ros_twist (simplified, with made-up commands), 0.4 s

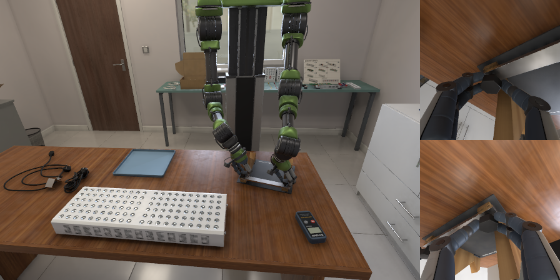R 497 -72 55, -21 23 -95, -77 -64 2, 24, tips 0 -25 145, 12 15 146, -12 17 147. L 571 118 50, -3 34 -94, -85 -50 -16, 26, tips 0 25 145, 12 -18 147, -12 -18 147. Base. Camera 1424 -205 704, -89 -2 -45, -1 100 -3

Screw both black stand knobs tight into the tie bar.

right_twist: {linear: {x: -0.001, y: 0.002, z: 0.002}, angular: {x: 0.00, y: -0.01, z: -0.29}}
right_gripper: {position: 0.010}
right_thumb: {thumb_x: 0.000, thumb_y: 0.000, thumb_z: 0.000}
right_index: {index_x: 0.000, index_y: 0.000, index_z: 0.000}
right_middle: {middle_x: 0.000, middle_y: 0.000, middle_z: 0.000}
left_twist: {linear: {x: -0.002, y: 0.001, z: 0.002}, angular: {x: -0.01, y: 0.02, z: -0.27}}
left_gripper: {position: 0.011}
left_thumb: {thumb_x: 0.000, thumb_y: 0.000, thumb_z: 0.000}
left_index: {index_x: 0.000, index_y: 0.004, index_z: 0.000}
left_middle: {middle_x: 0.000, middle_y: 0.003, middle_z: 0.001}
cmd_vel: {linear: {x: 0.000, y: 0.000}, angular: {z: 0.000}}
